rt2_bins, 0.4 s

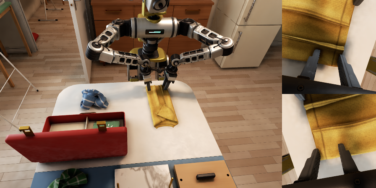R 283 -44 20, 0 19 -98, 100 0 0, 36. L 283 67 18, 0 -19 -98, -100 0 0, 36. Base. Camera 1215 -224 841, -72 10 -68, 11 99 3

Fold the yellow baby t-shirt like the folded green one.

0 128 128 126 128 128 128 171 128 128 127 128 128 128 172 128 128 128
